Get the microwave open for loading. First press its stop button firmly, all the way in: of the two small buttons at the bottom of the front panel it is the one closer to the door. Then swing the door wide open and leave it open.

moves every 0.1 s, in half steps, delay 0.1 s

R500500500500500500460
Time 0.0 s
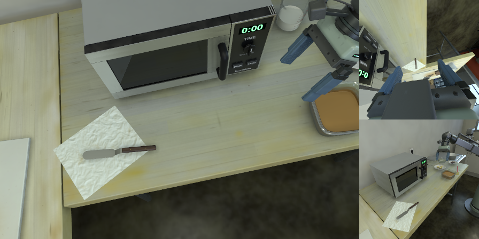C567 R550632326453585476525486404094e599594332

R497506504507494505460
R490514508516486513460
R486520512523480517500
R485520513527480517460
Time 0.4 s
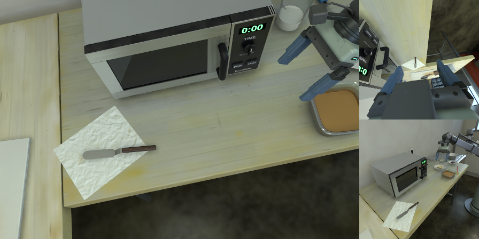C567 R549635328448583480534498406080e600597332

R485520513527480517460
R487522514530480516460
R488524512530482514460
R488522512532482512460
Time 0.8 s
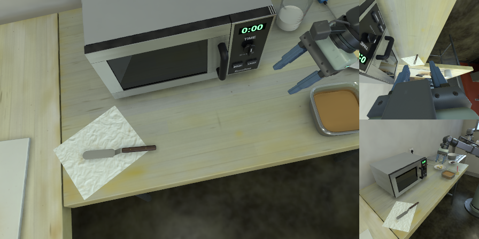C567 R546639330441580489546522414044e601603329

R488520512530482512460
R487520514533482510465
R487520514533484508500
R488520512533484506500
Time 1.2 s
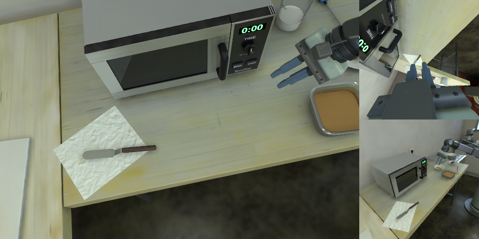C567 R543644333436577499554544428008e602608326

R488520512534486504500
R488520512536486505500
R488520512534486502500
R490520512535486500500
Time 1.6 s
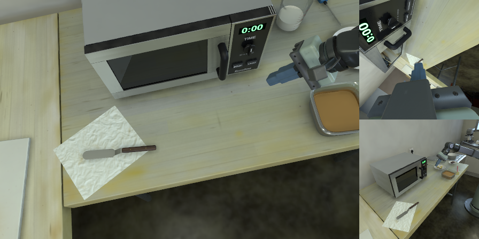C567 R540648335433573511559561447000e601614322

R490520512537486499500
R491520513537488497500
R489518514536488495500
R490518512536488495500
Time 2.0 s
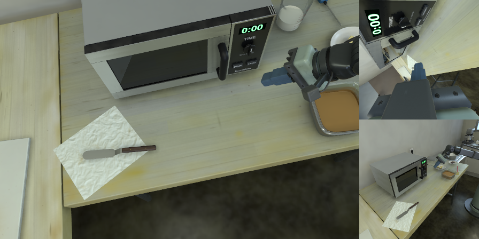C567 R538652338433570524564571471000e600619318

R490518512534488492500
R491520513534490490500
R491518513534490490500
R492518511535490488500
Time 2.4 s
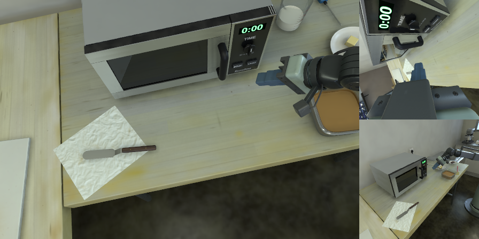C567 R536655341434567534569572492000e598623315

R491518513533492486500
R491518513534492484500
R491518513534492484500
R491518513532492482500
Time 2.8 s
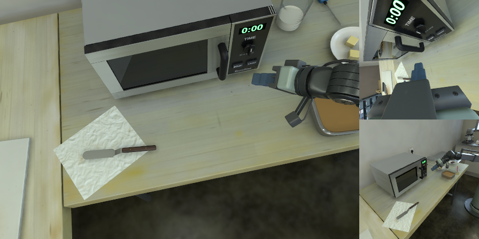C567 R534660343439563548577562516000e593630311

R493518513532492482500
R493516513530494479500
R493516513531494477500
R491516513529494477500
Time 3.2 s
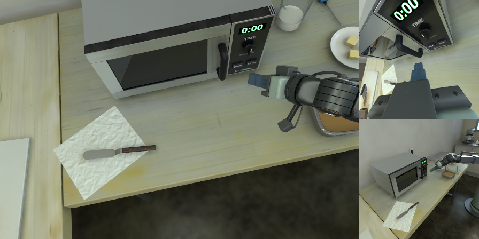C567 R533663346445560559583544533000e588634307

R493516513529494477500
R493516513527496475500
R495516513526496472500
R493516513526496472500
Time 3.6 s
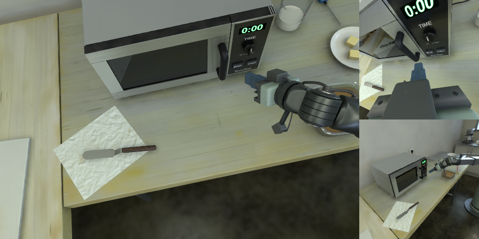C567 R531667349453556568588521543000e582639305

R496514511523496476500
R497512507518498479500
R497508506511498486500
R498504502505500493500
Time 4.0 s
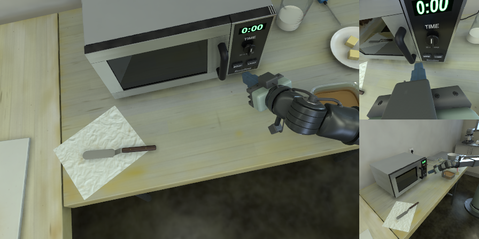C567 R531669351460553575589502546000e578643304

R500500502503500496500
hold
hold
R500504502
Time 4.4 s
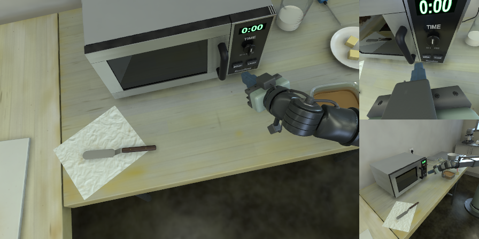C567 R530669351461553576589500546000e577643303

R500518510
R503536519
R501544525
R501548527
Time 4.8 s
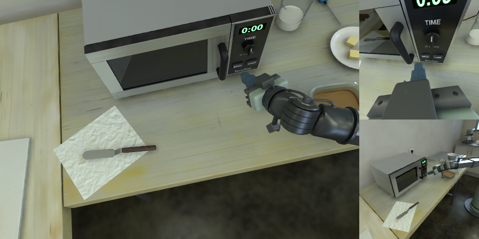C567 R531675354461553576589500546000e578649306

R499546528
R500540531
R499536536
R497528538
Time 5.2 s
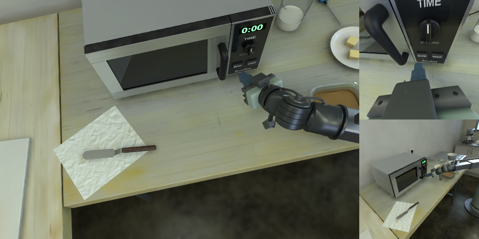C567 R531684361461552576589500546000e577656312

R493516535
R494504531
R495500528
R496500524
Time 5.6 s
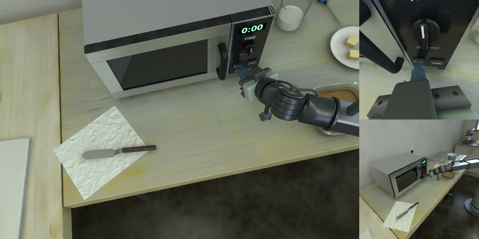C567 R529686367461553575589500546000e576658317

R497500516
hold
R498500512500500500500
hold
hold
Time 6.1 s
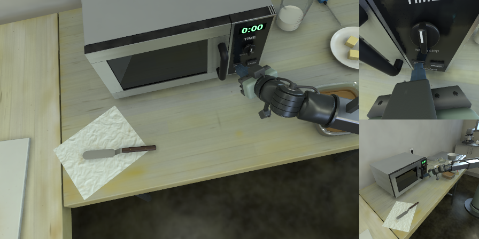C567 R529686368460553575588500547000e576658319

R500494492502500500540
R502488466502500500540
R500476437502500500540
R495466422500500500540
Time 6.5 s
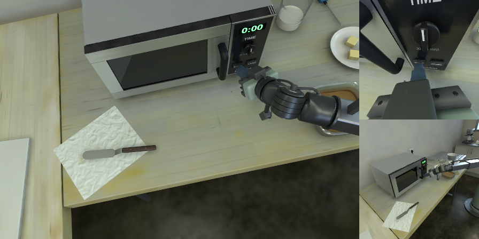C567 R530685365460553575588500547000e576657316

R480452425500500500540
R464446444500500500539
R451454489
R445462530
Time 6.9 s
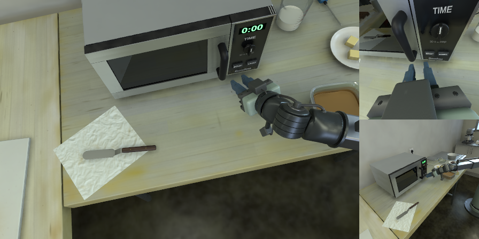C567 R524675350460553575588500547034e570647304

R456480551
R471494545502500500460
R483500534502500500460
R489500524500500500460
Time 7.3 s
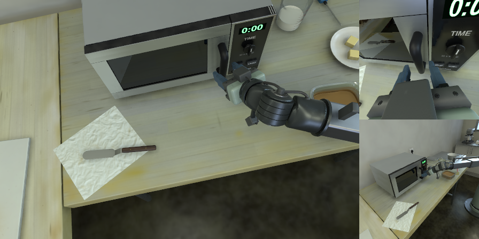C567 R516671359461552576589500546050e563645312

R493500513500500500460
hold
R500500500500500500460
R500500500
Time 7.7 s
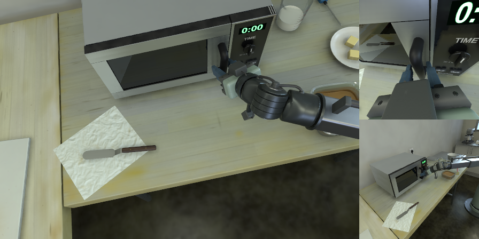C567 R515671362461552576589500546032e562645313

hold
hold
hold
R500500492
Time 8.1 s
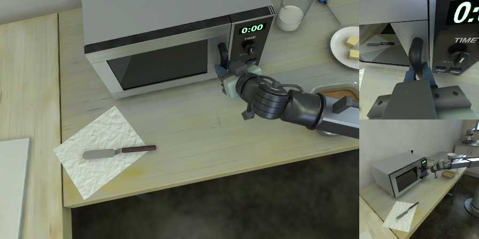C567 R515671362460552576589500546022e562645313

R499500482
R500500467500498500500
R501500451500496500500
R499500433500494498500
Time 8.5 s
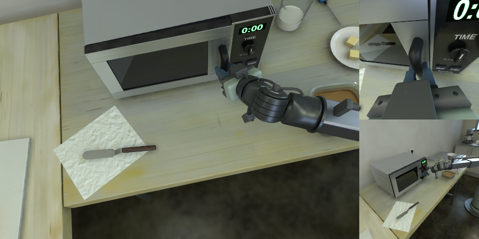C567 R516671356461552576589500546022e563645308

R496500426500492498500
R488500404498490498500
R482500391498488498500
R473500387500488498500
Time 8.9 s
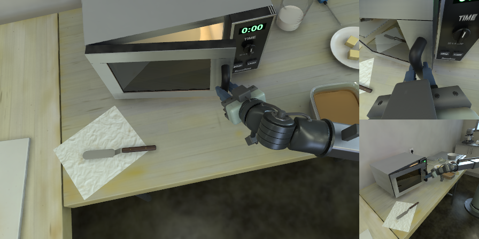C567 R515671338458553574587501549022e563645293

R464500387500488498500
R455500392500490498500
R449500393500490498500
R442500397500488498500
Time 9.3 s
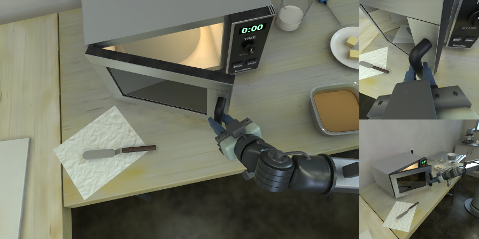C567 R507671315454552572584501554022e558645274

R439500403502488498500
R430500405502488498500
R426500409502490498500
R420500416502490498500
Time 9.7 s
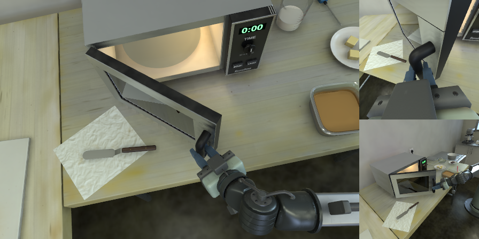C567 R494671296449551569581501559022e548645257

R413500420502490498500
R410500428502488498500
R410502436502490498500
R417502446502490498500
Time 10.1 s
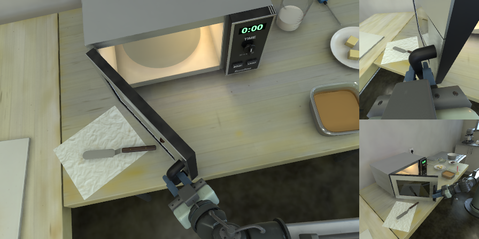C567 R475671280445549567578501563022e532646244

R431502458502492498500
R448502472
R465502483500494498500
R481502492
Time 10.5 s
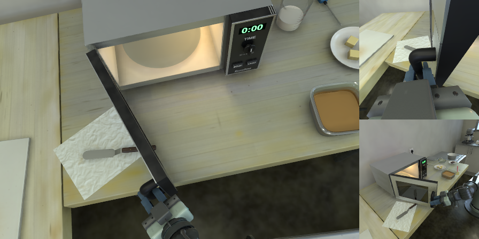C567 R464671274442548566576501565022e521646239

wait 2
R500502500
R500502500500498498510
R500502500500498498509
hold
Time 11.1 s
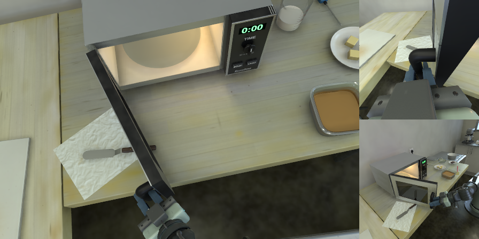C567 R463671273442548566575501566022e521646239

hold
hold
hold
R500498498
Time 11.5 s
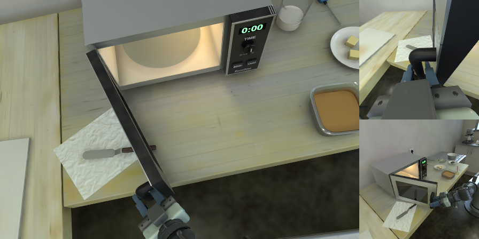C567 R463671273442549565575500566031e521646239

R509498483
R523500466
R546500452
R564500451
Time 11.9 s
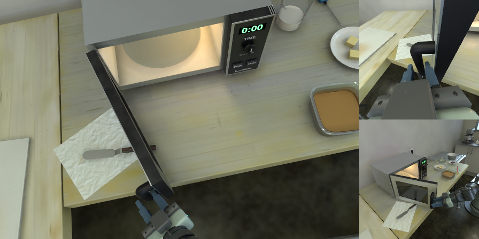C567 R468671268442549565575500566031e526646234

R577500478500494500500
R583502516500490500500
R576504549500486498500
R559506564500484498500
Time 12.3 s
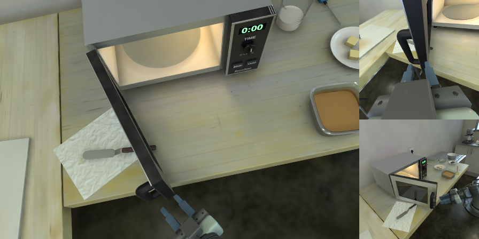C567 R484671269438549561570500571031e544647237

R538506578498480500500
R519506581498478500500
R492506566500480500500
R472504539500482500500
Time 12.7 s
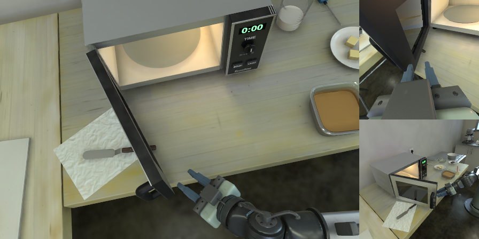C567 R489673283431550553561500580031e553647252

R459502511500482500500
R457500492500484500500
R453502477500488500500
R452500473500492500500
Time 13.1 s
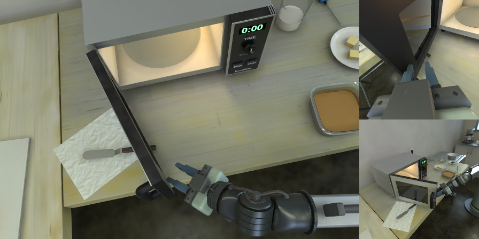C567 R480673284425550543550500587031e548648260

R443500469500492502500
R435500469502490502500
R430502470502490502500
R430502474502490502500
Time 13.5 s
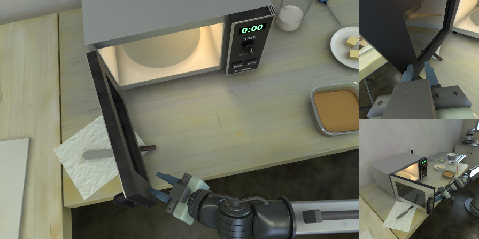C567 R467673278421548539544500590031e537648257

R441500481500492502500
R454500487500492500500
R465500491500494500500
R474500495
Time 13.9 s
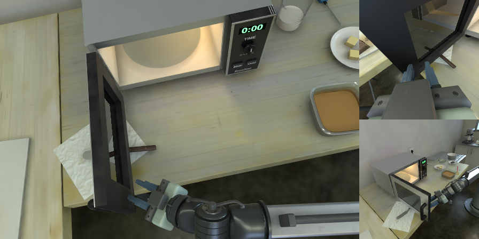C567 R456673274419548534539500592031e527649256

R486500497
hold
R500500500
hold
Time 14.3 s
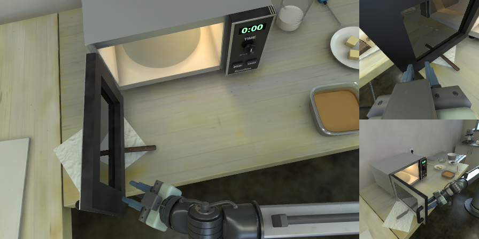C567 R454673274419548534539500592031e526649256

hold
R522496492
R548490485500500500540
R573484479500498500540
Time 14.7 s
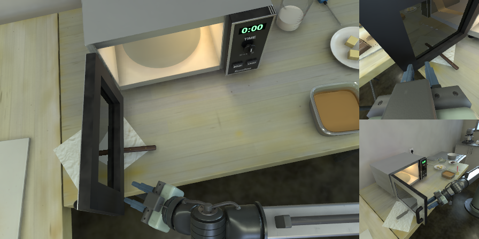C567 R459672272419548534539500592031e530648254

R587482480500500500540
R595478481500500500540
R597476484500500500540
R593474491500500500540
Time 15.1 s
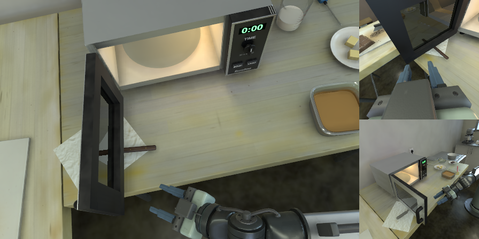C567 R478668269419548534538500592054e549644251

R591476493500500500540
R578480496
R557486499
R531490500
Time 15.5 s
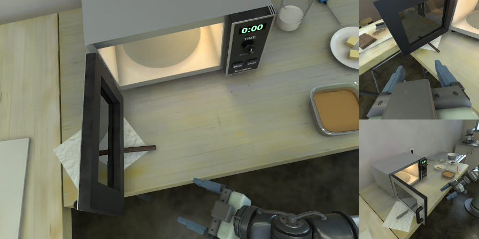C567 R494663268419548534538500592090e566641251

hold
R500500500
hold
hold
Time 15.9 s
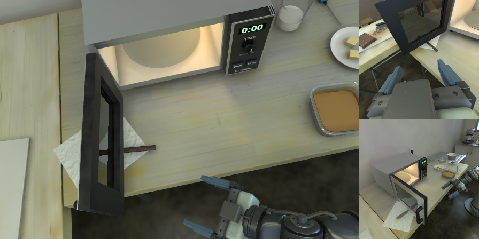C567 R496663268419548534538500592094e567640251

hold
hold
hold
hold
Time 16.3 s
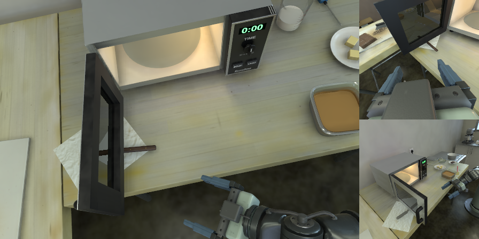C567 R496663268419548534538500592094e567640251

hold
hold
hold
hold
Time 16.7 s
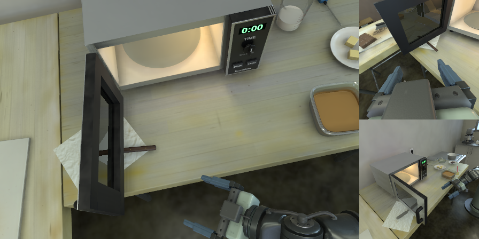C567 R496663268419548534538500592094e567640251

done
